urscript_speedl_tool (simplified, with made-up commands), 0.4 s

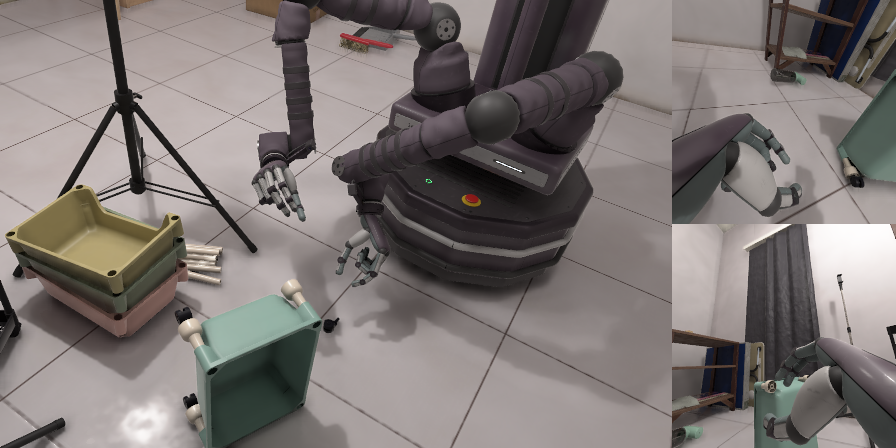R -11 702 883, 45 39 -81, -41 -71 -57, 46, tips 15 11 140, 24 73 140, 6 73 140, -9 32 70, -22 32 62. L 122 874 880, -51 71 -48, -78 -14 61, 15, tips 15 -19 140, 15 -64 141, 6 -35 80, -9 -32 70, -22 -31 62. Camera 1024, 7 63 77, 99 -11 0

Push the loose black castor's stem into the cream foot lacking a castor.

right: speedl(in_tool([0.000, 0.000, 0.000, 0.00, 0.00, 0.00]), a=5)
right: rq_move(152)
right: set_thumb([0.000, 0.000, 0.000])
right: set_index([0.000, 0.000, 0.000])
right: set_middle([0.000, 0.000, 0.000])
right: set_ring([0.000, 0.000, 0.000])
right: set_little([0.000, 0.000, 0.000])
left: speedl(in_tool([-0.105, -0.011, 0.116, 0.26, -0.19, 0.00]), a=5)
left: rq_move(220)
left: set_thumb([0.000, 0.000, 0.000])
left: set_index([0.000, 0.000, 0.000])
left: set_middle([0.000, 0.000, 0.000])
left: set_ring([0.000, 0.000, 0.000])
left: set_little([0.000, 0.000, 0.000])
